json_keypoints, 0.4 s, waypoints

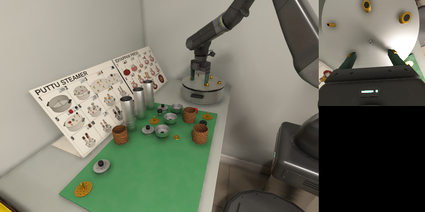R 603 -245 112, -1 -2 -100, -95 32 0, 96. Base. Camera 254 604 468, 53 -68 -50, -80 -59 -4
{"arm": {"points": [604.1, -242.9, 232.1, 658.2, -264.0, 112.2, 548.8, -226.5, 112.1]}, "base": [0.0, 0.0, 0.000]}

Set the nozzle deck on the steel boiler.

{"arm": {"points": [604.0, -241.7, 223.0, 664.6, -266.3, 103.2, 541.6, -224.1, 103.0]}, "base": [0.0, -0.2, 0.000]}
